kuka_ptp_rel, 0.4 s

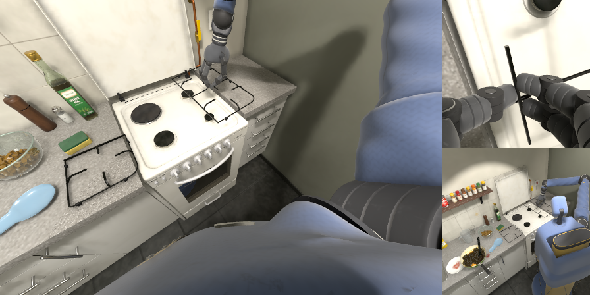R joints 117 38 -115 102 -67 24 62, 789 -161 97, 1 21 -98, -8 98 21, 0, tips 0 -10 173, 15 8 172, -15 17 175. Torso joints 589. Base. Camera 127 -25 513, 55 -15 -82, -27 -96 0

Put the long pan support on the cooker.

PTP_REL {A1 -2.50, A2 -3.67, A3 2.12, A4 2.81, A5 1.91, A6 -3.11, A7 6.78}
